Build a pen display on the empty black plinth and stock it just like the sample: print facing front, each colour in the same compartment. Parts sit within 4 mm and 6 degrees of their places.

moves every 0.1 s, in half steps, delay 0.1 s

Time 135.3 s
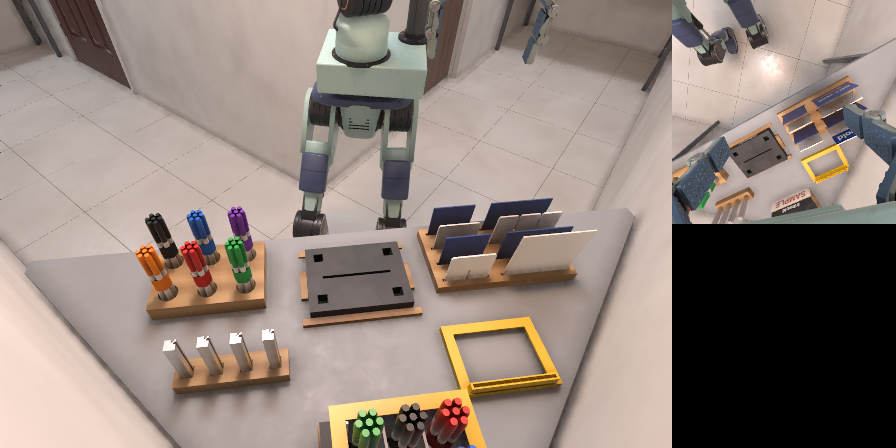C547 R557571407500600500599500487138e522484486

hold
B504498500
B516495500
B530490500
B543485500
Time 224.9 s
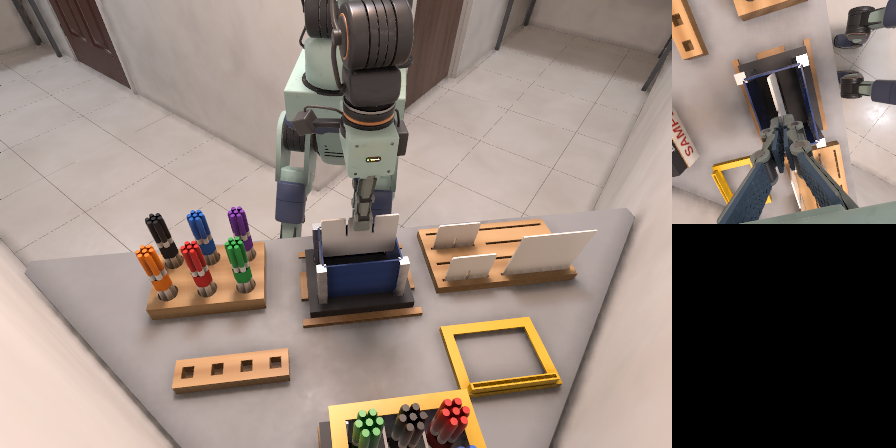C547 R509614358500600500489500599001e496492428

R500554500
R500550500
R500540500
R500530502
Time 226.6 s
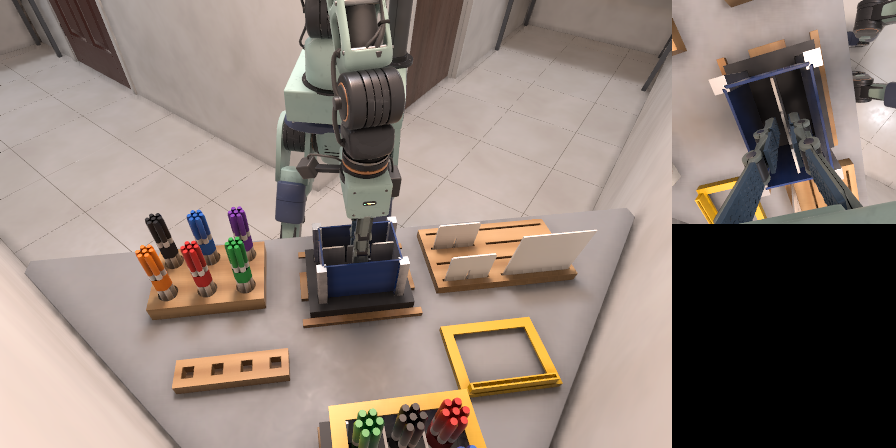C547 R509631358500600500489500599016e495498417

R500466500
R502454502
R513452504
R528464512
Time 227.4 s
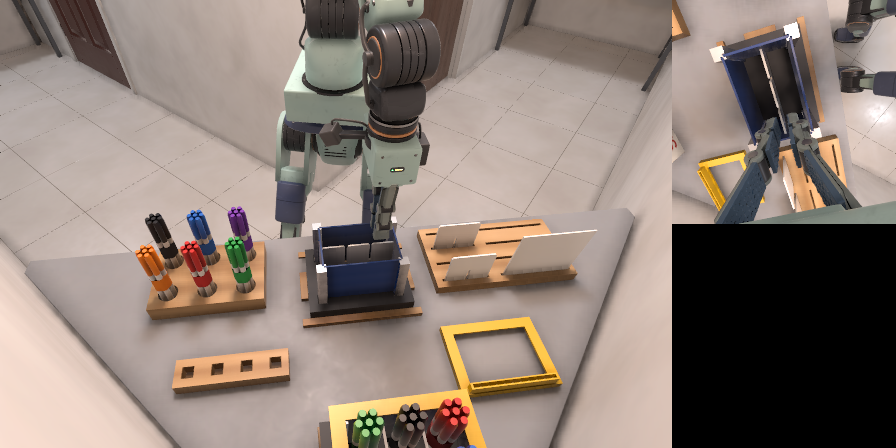C547 R520619362500600500489500599013e499493426

R599510534
R599512534
R599512534500500498500
R597512535
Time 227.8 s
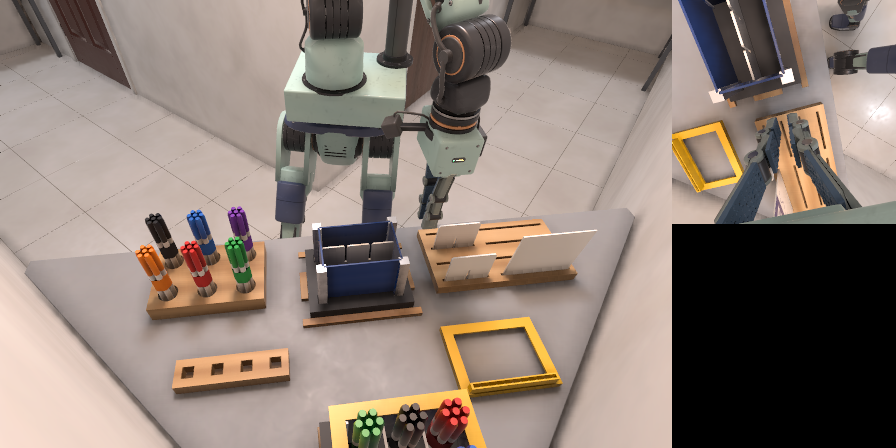C547 R542621369499600500489500599013e508494425

R586514530
R567520523
R545522517
R522522509
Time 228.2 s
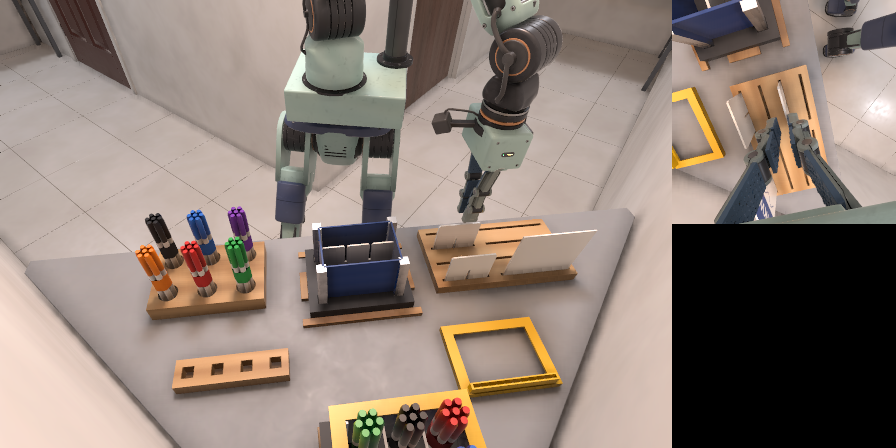C547 R561625376500600499489500599013e516496423

R506516501
hold
hold
hold
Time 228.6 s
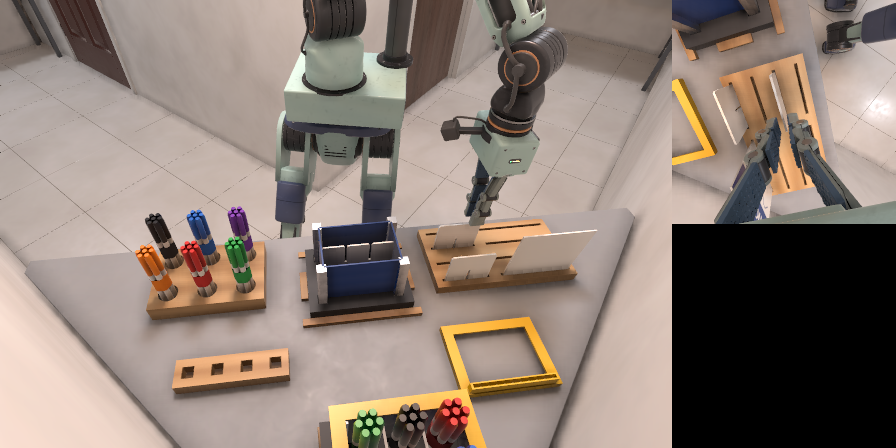C547 R564628377500600500489500599013e518498422

R500508500e508502501
R500520500
R500530500
R500532498
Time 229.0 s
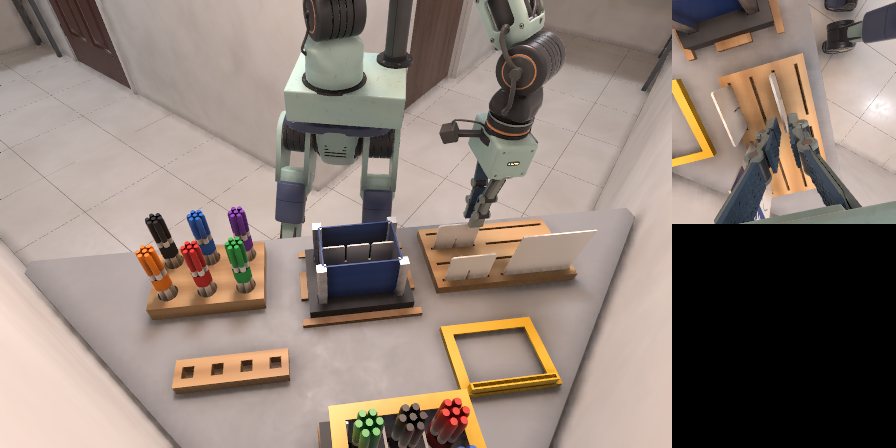C547 R564630377500600500489500599013e519499421

R500526500
R500516500
hold
hold
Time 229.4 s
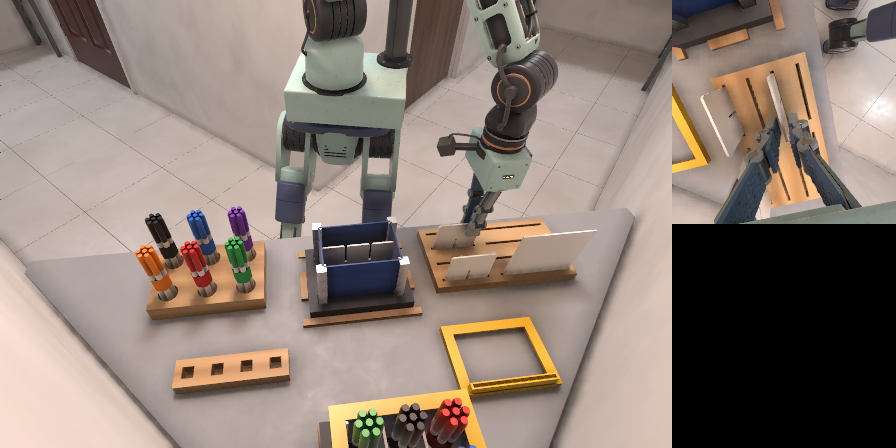C547 R564636377500600500489500599013e521501418

R500500500500500500487
hold
hold
hold
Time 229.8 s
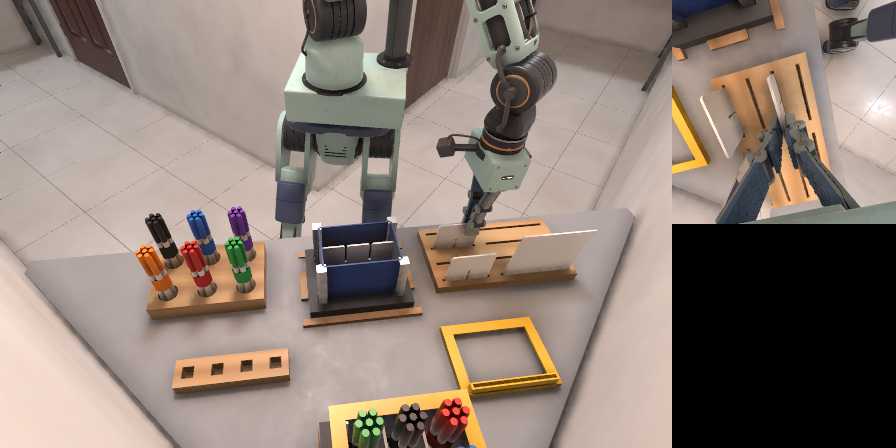C547 R563636377500600500489500599002e521501418

hold
hold
R500498500
R500490500
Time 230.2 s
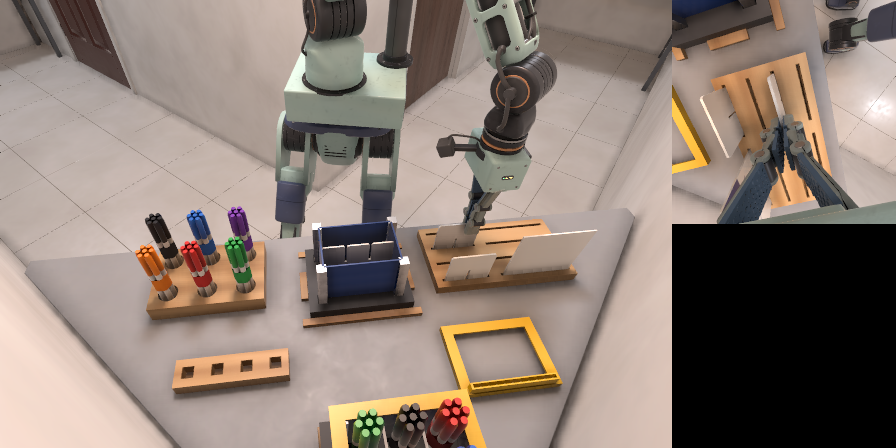C547 R563636377500600500489500599001e521501418

R500478500
R500460500
R496442499500502500500
R485426494500510500500
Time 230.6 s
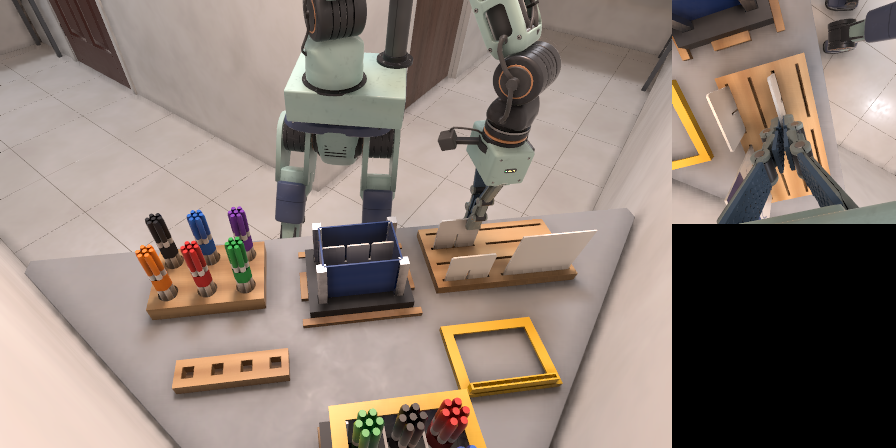C547 R564633377500600500489500599001e520499421

R474418490500520500500
R463428484502528500500
R456444481502534502500
R454460479500536502500
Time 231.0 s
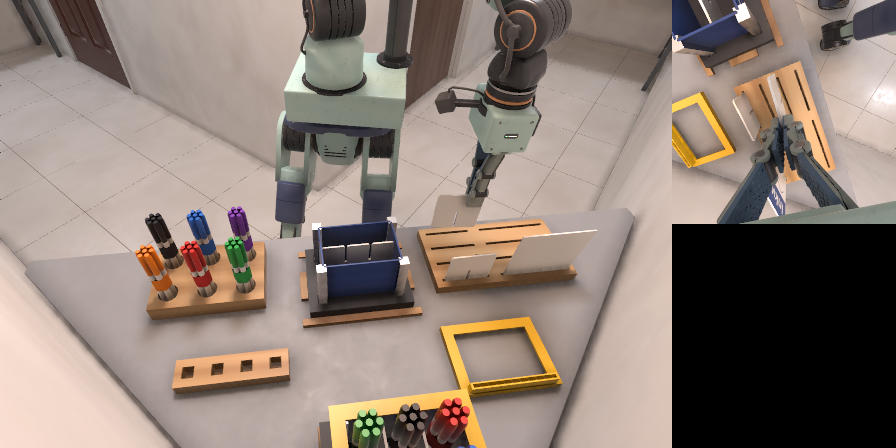C547 R558615375501600499502501600001e513493430

R454470479500536502500
R454476481500534500500
R454480479500534500500
R454484481500536500500
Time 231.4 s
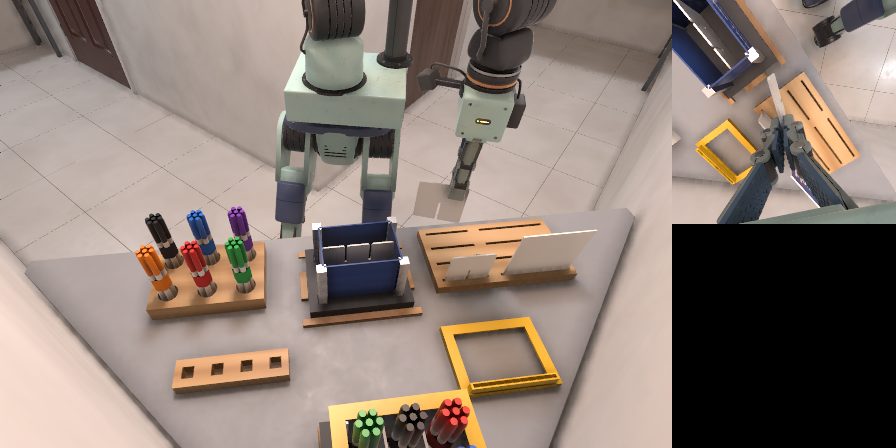C547 R548608370500600499529500596001e510490434

R452488480500536502500
R452490480500536502500
R452490480500536500500
R454492479500536500500
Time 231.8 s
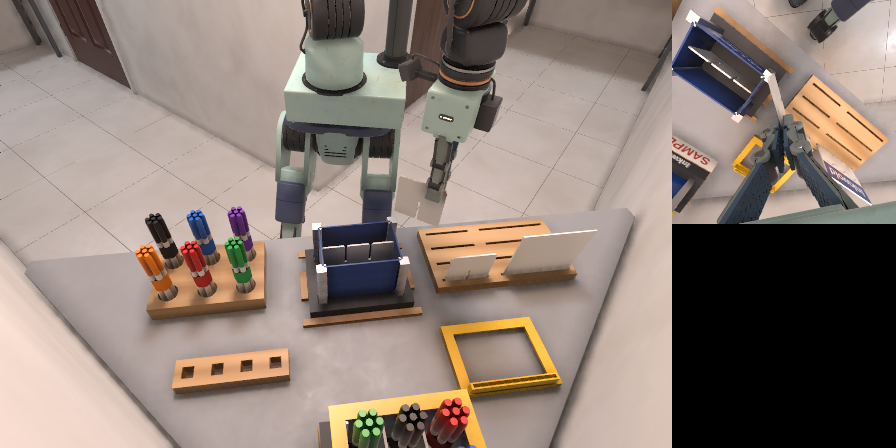C547 R538605366500600500553500585001e507489435

R454494479500536500500
R452494482500536502500
R452494482498536502500
R454494481498534500500
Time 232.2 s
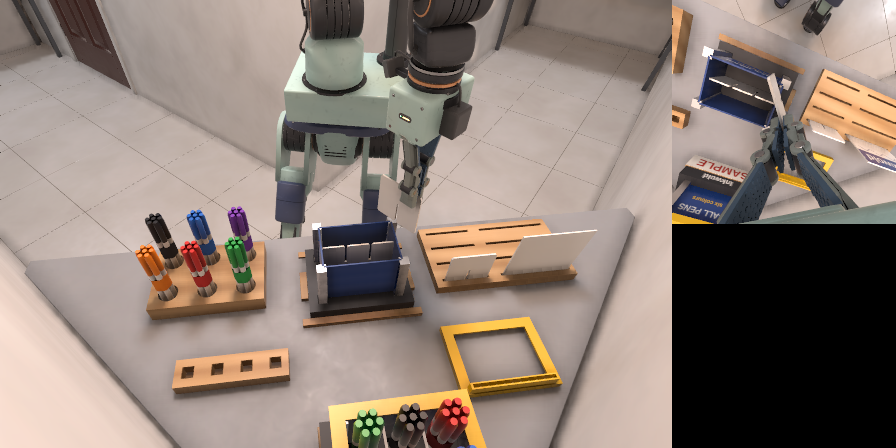C547 R528603362500600500574500567001e505489435

R454494479500534500500
R454494479500536500500
R454494481500536500500
R452496482500536500500
